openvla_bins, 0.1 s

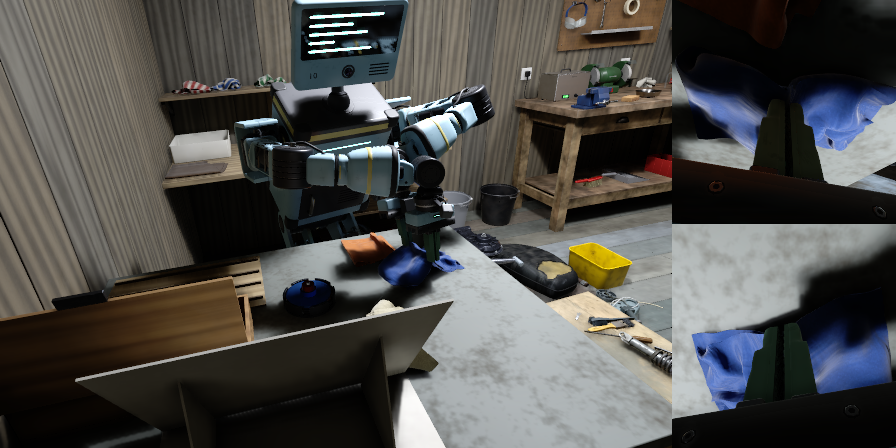R 237 78 968, 14 95 27, -89 24 -39, 3. L 190 44 1059, 21 97 12, 89 -24 38, 2. Base. Camera 558, -7 -91 -42

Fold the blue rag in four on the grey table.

128 119 124 129 129 129 3 128 119 125 130 127 129 2 128 128 128
